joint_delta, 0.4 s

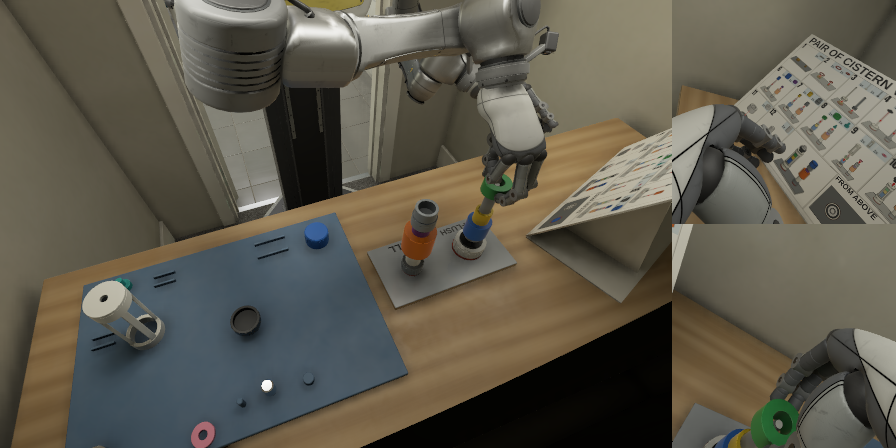R joints 84 12 -86 102 48 -96 117, 559 165 198, -1 0 -100, 99 -13 -1, 36, tips 14 23 134, 26 74 136, 7 75 135, -12 46 61. L joints -32 18 -20 132 -54 -60 141, 399 362 133, 89 -6 -46, -7 -100 0, 104, tips 9 10 133, 25 -112 135, 6 -113 135, -11 -113 131. Torso joints 784. Base. Camera 845 -191 600, -59 18 -79, 33 94 -3

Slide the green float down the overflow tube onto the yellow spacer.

R491497492496489505503485t501512498i499495499m500494498r500500500 Li500500500m500500500 B500500500
